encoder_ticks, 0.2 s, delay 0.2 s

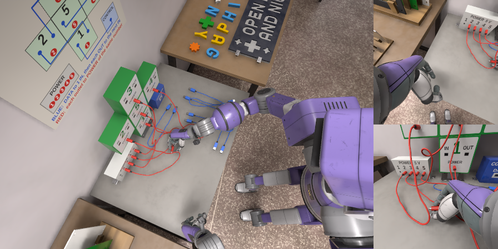R joints 28 42 -20 99 21 -40 76, 530 -261 18, 31 49 -82, 84 -54 0, 8, tips 15 30 124, 16 63 126, 6 43 74, -10 40 66. L joints 91 45 -83 113 64 -66 96, 448 50 125, -34 -52 -78, -84 -20 50, 12, tips 17 -28 107, 17 -66 108, 6 -44 74, -10 -40 66. Torso joints 442. Base. Camera 479 26 1094, -2 -36 -93, -100 8 -1
2365,2529,1815,3175,2282,1595,2915,8,15,30,124,16,63,126,6,43,74,-10,40,66,3079,2565,1102,3330,2778,1300,3137,12,17,-28,107,17,-66,108,6,-44,74,-10,-40,66,442,0,0,2048

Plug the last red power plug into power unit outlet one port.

2365,2525,1814,3170,2280,1599,2914,8,15,30,124,16,64,126,6,43,74,-10,40,66,3079,2565,1102,3330,2778,1300,3137,12,17,-27,107,18,-66,108,6,-44,74,-10,-40,66,442,0,0,2048
